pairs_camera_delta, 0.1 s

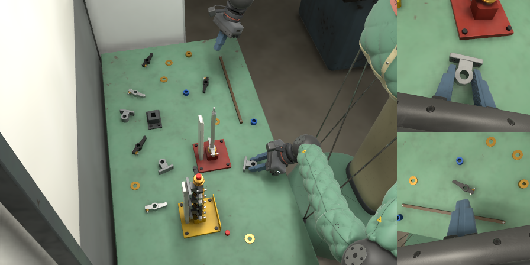R 70 -319 1498, -36 70 61, -52 -70 49, 0. L 190 111 1392, -71 29 65, 19 -81 56, 27. Base. Camera 1981, 0 -58 -82

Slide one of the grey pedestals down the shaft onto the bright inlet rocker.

R: position x=+0 y=+0 z=+0 | L: position x=+0 y=-2 z=-1 grip=-27 | base forward=+0 left=+0 turn_left=+0.0
